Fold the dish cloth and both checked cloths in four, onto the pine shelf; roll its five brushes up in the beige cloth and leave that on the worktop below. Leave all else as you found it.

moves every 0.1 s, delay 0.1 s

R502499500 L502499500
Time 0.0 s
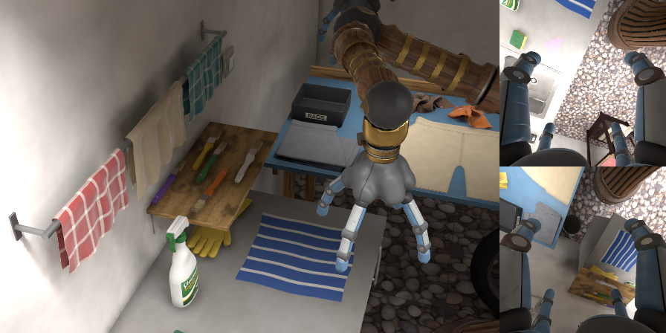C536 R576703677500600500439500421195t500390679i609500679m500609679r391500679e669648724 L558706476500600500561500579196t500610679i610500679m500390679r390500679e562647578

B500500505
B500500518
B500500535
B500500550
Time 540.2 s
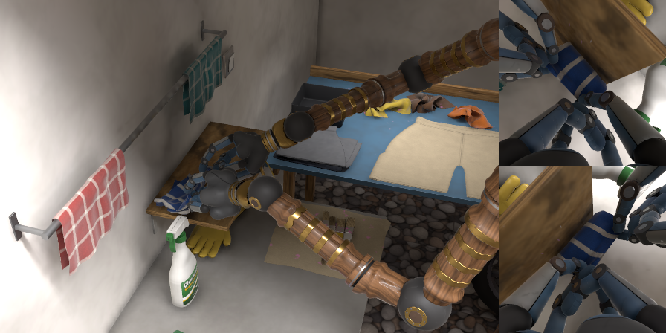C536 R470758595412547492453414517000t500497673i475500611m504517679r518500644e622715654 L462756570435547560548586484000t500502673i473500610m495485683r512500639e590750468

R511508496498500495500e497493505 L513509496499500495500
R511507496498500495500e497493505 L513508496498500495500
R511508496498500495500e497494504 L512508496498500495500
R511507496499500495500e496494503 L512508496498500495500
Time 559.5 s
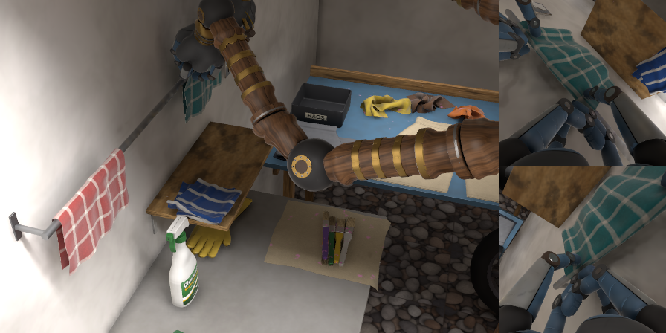C536 R474692662455587521418450528024t500482679i475500610m500526679r517500644e607641675 L461693619470579553582550471017t500516679i473500611m500480680r513500641e534689508

Rt500508496m500498500
Rm500498500 Lm500505498
R500498499500500501500t500508496m500498500
Rm500498500
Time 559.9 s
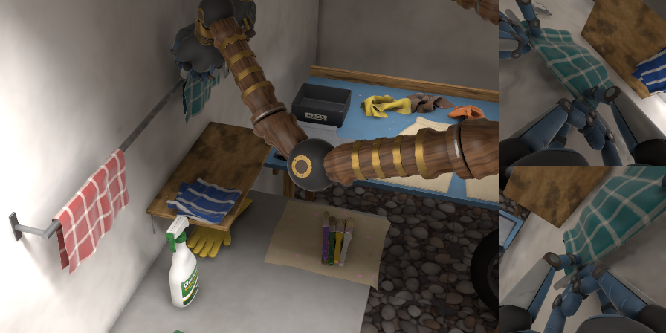C536 R475692662455587521418450528020t500484678i475500610m500524679r517500644e607641675 L460693619470579553582550471016t500516679i473500611m500480681r513500641e534689508

Rt500508496m500498500 Lm500505498
Rm500498500
Rm500498500
Rt500508496m500498500
R499497499m500498500
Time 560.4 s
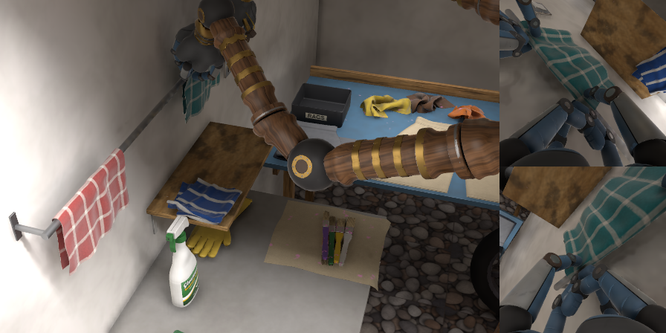C536 R475692662455587521418450528016t500485678i475500610m500521679r517500644e607642675 L460693619470579553582550471016t500516679i473500611m500480681r513500641e534689508

Rm500498500
Rm500498500
Rt500508496m500498500
Rm500497500
Rm500497499
Rt500508496m500496499 L500498498
R500497499m500495498 L500497498
L501497498t500492496
R500497499t500508496 L501496498
R501496498 Lm500506497
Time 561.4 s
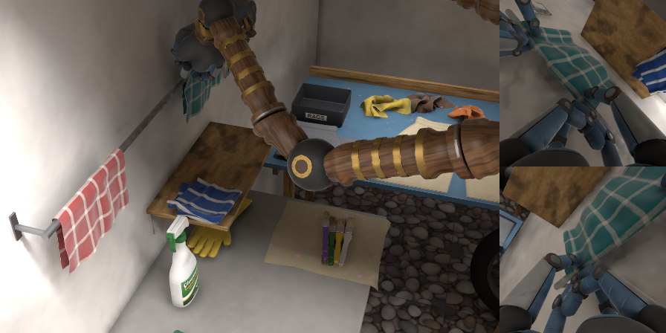C536 R475692662454587521418450528015t500484679i475500610m500519680r517500644e607641675 L461692619470579553582550472016t500516679i473500611m500480681r513500641e534689508

R501496498m500495498 L501496498
R501496498t500508496 L502496497t500492496
R501496498
R502496498m500495498 L501496498
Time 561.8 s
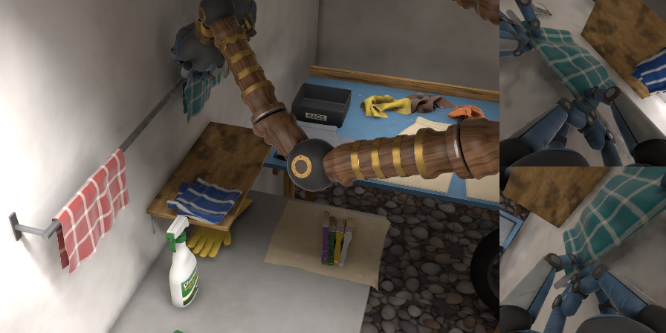C536 R475692661454587521418450528015t500484679i475500610m500519680r517500644e608641675 L461692619470579553582550472016t500516679i473500611m500481680r513500641e534690508

L501497498
R501497499t500508496m500495498 L501497498
Rt500508496 L501498498t500492496
R500498499t500508496m500495498 L500499498t500492496
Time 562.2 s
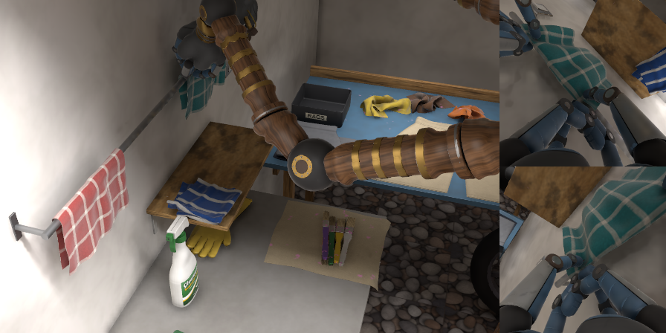C536 R476691661454586521418450528012t500486679i475500610m500518680r517500644e608641676 L461691619470579553582550472013t500514679i473500611m500482680r513500641e534689508

Rt500508496m500495498 L500500498t500492496m500504499
R500499498t500508496m500495498 L500500498t500492496
Rt500508496m500495498 L500499498t500492496
Rt500508496 Lt500492496m500505498
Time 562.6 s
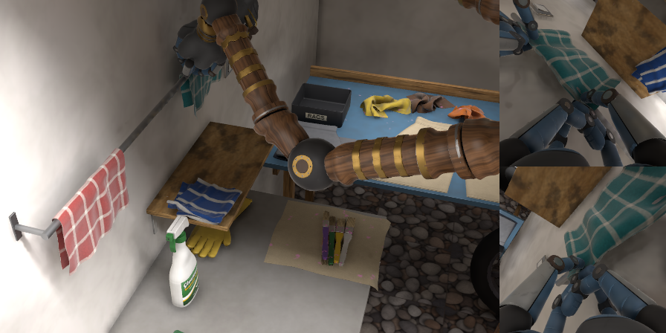C536 R476690661454586521418450528004t500492676i475500610m500515679r517500644e608641676 L462690619470579553582550472004t500508675i473500611m500484679r513500641e534689508

Rt500507496m500494497
R499500499 Lt500492496
Rt500505497m500494497
hold
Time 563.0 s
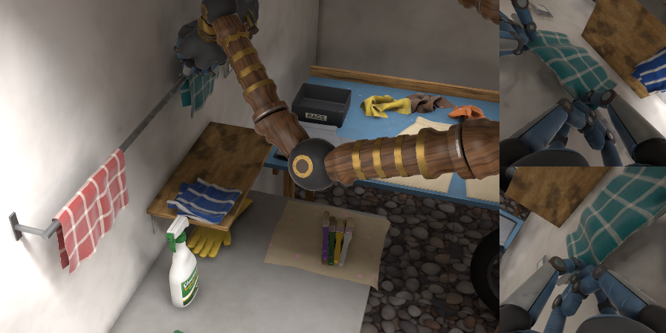C536 R476690661454586521418450528001t500495675i475500610m500515679r517500644e608641676 L462690619470579553582550472002t500506675i473500611m500484680r513500641e534689508

hold
hold
hold
hold
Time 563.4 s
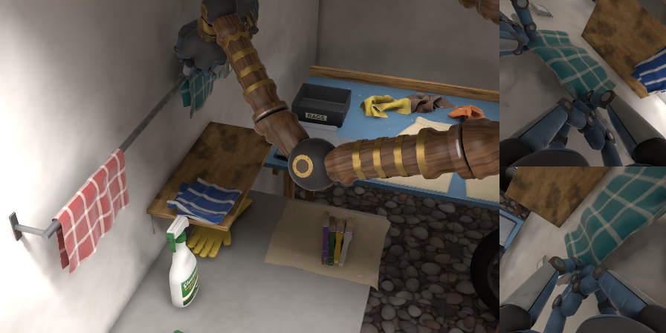C536 R476690661454586521418450528001t500495675i475500610m500515679r517500644e608641676 L462690619470579553582550472002t500505676i473500611m500484680r513500641e534689508

hold
hold
hold
hold
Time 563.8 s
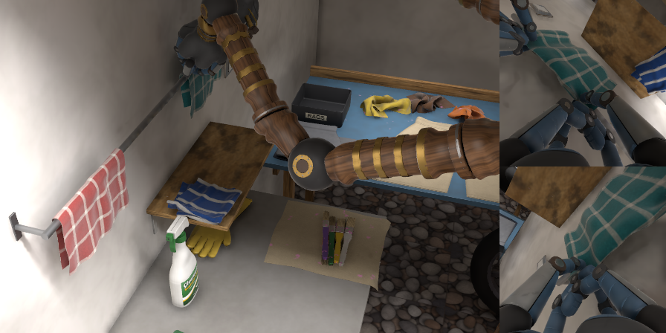C536 R476690661454586521418450528001t500495675i475500610m500515679r517500644e608641676 L462690619470579553582550471002t500505676i473500611m500484680r513500641e534689508

hold
hold
hold
hold
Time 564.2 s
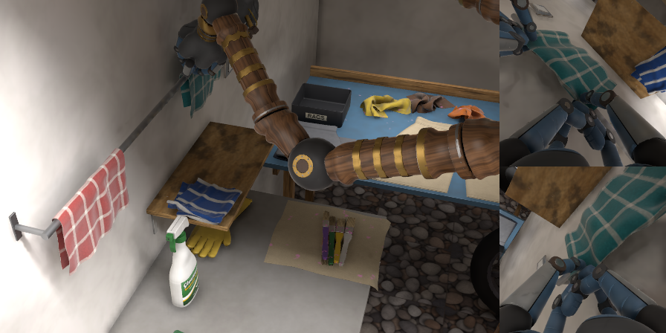C536 R476690661454586521418450528001t500495675i475500610m500515679r517500644e608641676 L462690619470579553582550471002t500505676i473500611m500484680r513500641e534689508

hold
Rt500506496i500500503m500489495r507500490 Lt500490494m500511495r506500491
R499498499r507500489 L499498498t500485490m500512494r507500489
R500495499m500488494 L499495498t500483489
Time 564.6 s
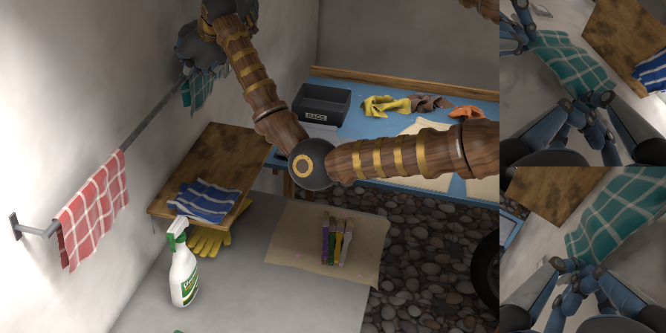C536 R476690661454586521418450528001t500495675i475500610m500515679r517500644e608641676 L462690619470579553582550471002t500505676i473500611m500484680r513500640e534689508

R501493498t500507496m500488494r507500489 L500492498t500483488m500513493
R502491497r507500489 L502491498t500488491m500513493r507500489
R504488497m500488493r507500489 L505490497t500495496m500513493
R505486497m500487493r507500489 L506488497t500498497
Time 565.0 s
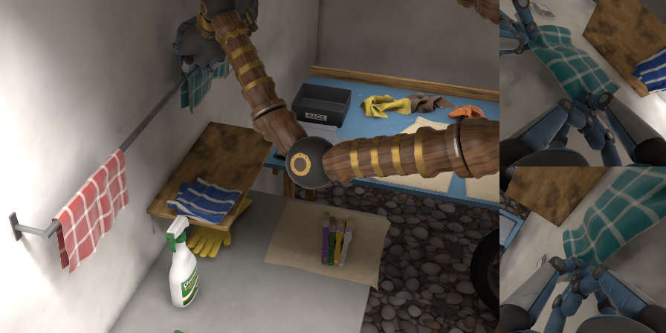C536 R476688661454586521418450528000t500496675i474500610m500515680r517500642e608639676 L462688619470579553582550472000t500499673i473500610m500482681r514500640e533688508

R505486497r507500489 L506487497t500499498
R505488497 L505488497
R504490497r507500489e495492497 L503489497t500497498
R503491497e495493497 L502490497
